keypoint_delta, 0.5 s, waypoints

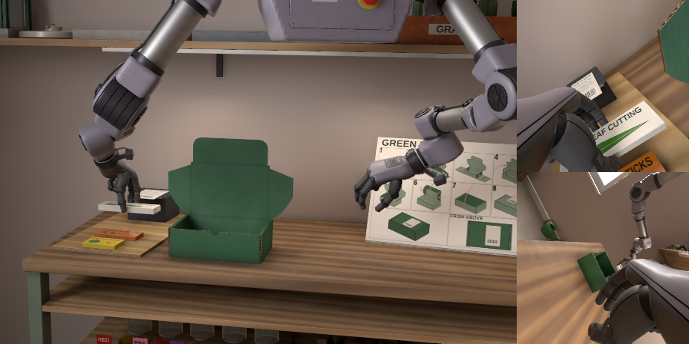R 280 361 1591, -29 89 36, -95 -25 -17, 26, tips 15 26 124, 22 67 125, 5 67 125, -11 40 66, -27 38 60. L -338 408 1747, 10 99 -2, -26 0 -97, 40, tips 15 -20 124, 23 -75 125, 5 -75 125, -12 -41 57, -27 -38 53. Base. Camera 495, 0 18 98, 100 -2 0

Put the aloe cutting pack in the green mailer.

R500500500504501500496499499t500500500i500500500m500500500r500500501l500500500 L507492465505501514497501485t501484497i499508498m500508498r500498498l500499498 B500500500
